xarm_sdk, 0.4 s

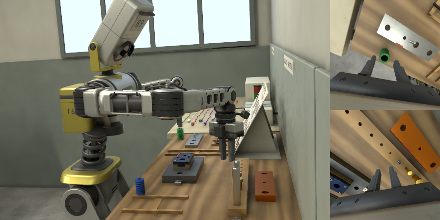R 466 -78 90, 0 0 -100, 82 -57 0, 24. L 192 550 81, 0 0 -100, 26 -97 0, 50. Base. Camera 564 -1435 485, -21 96 -16, 98 21 -7
right.set_servo_cartesian([466.0, -77.7, 90.2, 179.8, 0.1, 55.5])
right.set_gripper_position(183)
left.set_servo_cartesian([192.0, 549.8, 80.5, 180.0, 0.0, 14.8])
left.set_gripper_position(385)
base.move(0.0, 0.0, 0.0)

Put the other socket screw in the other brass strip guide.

right.set_servo_cartesian([502.7, -102.8, 82.3, 180.0, 0.1, 86.1])
left.set_servo_cartesian([192.0, 549.9, 80.4, 180.0, 0.0, 14.8])
base.move(-0.1, 0.0, 0.0)
